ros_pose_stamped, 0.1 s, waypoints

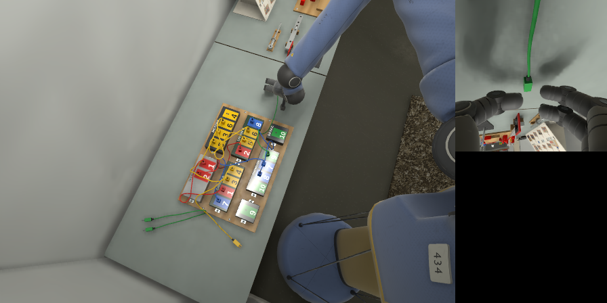R 299 -795 891, 6 -63 -78, 96 -17 21, 23, tips 0 -23 158, 15 22 160, -15 22 159. Base. Camera 507 -107 2005, 4 -32 -95, -100 3 -5
pose: {position: {x: 0.2992, y: -0.7953, z: 0.8905}, orientation: {x: 0.743, y: 0.579, z: -0.182, w: 0.281}}
gripper: {position: 0.0226}
thumb: {thumb_x: 0.0000, thumb_y: -0.0230, thumb_z: 0.1578}
index: {index_x: 0.0152, index_y: 0.0220, index_z: 0.1600}
middle: {middle_x: -0.0152, middle_y: 0.0222, middle_z: 0.1592}
base: {forward: 0.0000, left: 0.0000, turn_left: 0.000}

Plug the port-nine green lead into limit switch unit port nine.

pose: {position: {x: 0.2988, y: -0.7968, z: 0.8810}, orientation: {x: 0.747, y: 0.578, z: -0.177, w: 0.278}}
gripper: {position: 0.0244}
thumb: {thumb_x: 0.0000, thumb_y: -0.0236, thumb_z: 0.1587}
index: {index_x: 0.0152, index_y: 0.0229, index_z: 0.1607}
middle: {middle_x: -0.0152, middle_y: 0.0238, middle_z: 0.1594}
base: {forward: -0.0002, left: -0.0004, turn_left: 0.000}
